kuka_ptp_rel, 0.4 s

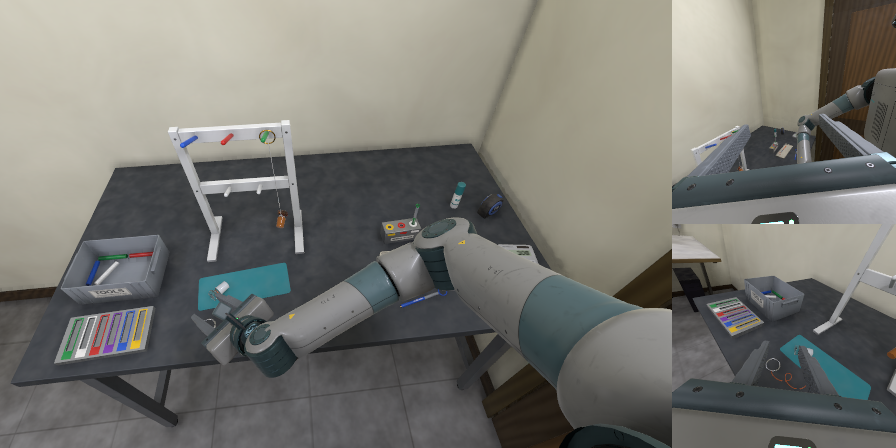R joints 56 7 -112 101 -13 -61 -90, 530 200 904, 65 57 -51, 67 -75 2, 55. L joints 10 41 50 137 -52 83 -7, 355 304 1393, 38 -92 -7, -92 -38 11, 128. Torso joints 876. Camera 131 -11 1599, 65 -12 -75, -18 -98 0

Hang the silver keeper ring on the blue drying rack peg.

R: PTP_REL {A1 -1.96, A2 -0.48, A3 -0.49, A4 -3.36, A5 -2.06, A6 2.96, A7 0.85}
